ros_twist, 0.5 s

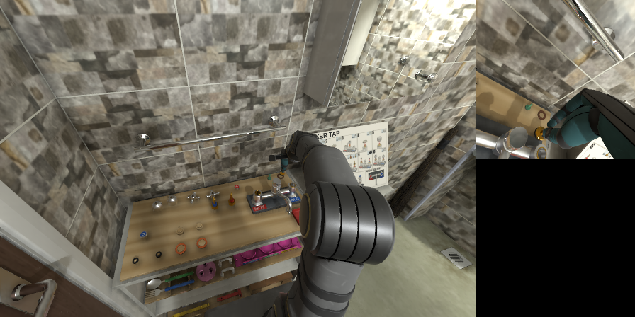R 492 -174 186, 0 1 -100, 94 -33 0, 0, tips 13 32 104, 14 47 105, 5 37 56. Camera 22 135 668, 75 -21 -63, -27 -96 0

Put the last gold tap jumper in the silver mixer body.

twist: {linear: {x: -0.008, y: -0.073, z: -0.102}, angular: {x: -0.01, y: 0.01, z: -0.13}}
gripper: {position: 0.000}
thumb: {thumb_x: 0.000, thumb_y: 0.000, thumb_z: 0.000}
index: {index_x: 0.000, index_y: 0.000, index_z: 0.000}
middle: {middle_x: 0.000, middle_y: 0.000, middle_z: 0.000}
